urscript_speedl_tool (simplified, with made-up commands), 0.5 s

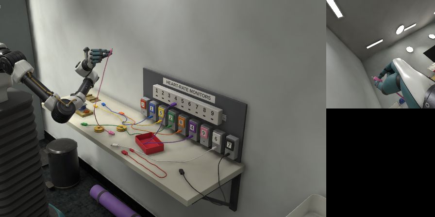R -271 466 1733, 96 -20 -18, -27 -63 -73, 0, tips 18 36 124, 16 56 125, 7 45 62, -10 43 56, -22 42 50. Base. Camera 1829, 0 41 91, 100 -1 0

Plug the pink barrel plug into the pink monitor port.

speedl(in_tool([-0.012, -0.007, -0.002, -0.01, -0.01, -0.11]), a=5)
rq_move(254)
set_thumb([0.000, 0.000, 0.000])
set_index([0.000, 0.000, 0.000])
set_middle([0.000, 0.000, 0.000])
set_ring([0.000, 0.000, 0.000])
set_little([0.000, 0.000, 0.000])
set_base([0.000, 0.000, 0.000])
